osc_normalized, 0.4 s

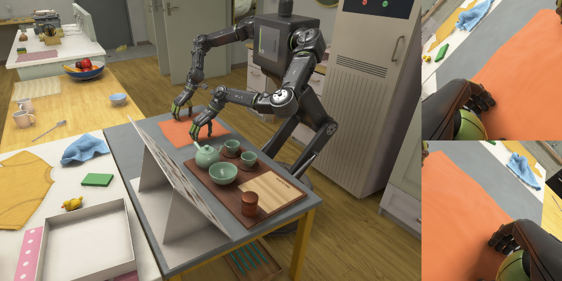R 499 -143 774, 0 1 -100, 98 22 0, 53, tips 15 13 124, 21 81 125, 4 81 125, -13 82 121, -27 83 109. L 490 80 774, 0 1 -100, -99 12 0, 52, tips 15 -13 124, 21 -80 125, 4 -80 125, -12 -82 122, -28 -84 109. Base. Camera 894 1147 1444, -33 -79 -52, -91 41 -3

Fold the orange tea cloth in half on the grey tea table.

[0.000, 0.000, 0.000, 0.000, 0.000, 0.000, 0.01, -0.002, 0.030, -0.001, 0.000, -0.030, 0.001, 0.000, -0.028, -0.001, 0.000, -0.030, 0.000, 0.002, -0.043, -0.003, 0.003, 0.000, 0.002, 0.000, 0.000, 0.000, 0.01, 0.003, -0.030, -0.001, -0.002, 0.030, 0.005, -0.001, 0.032, 0.007, 0.000, 0.030, 0.000, -0.002, 0.030, 0.003, 0.000, 0.000, 0.000]
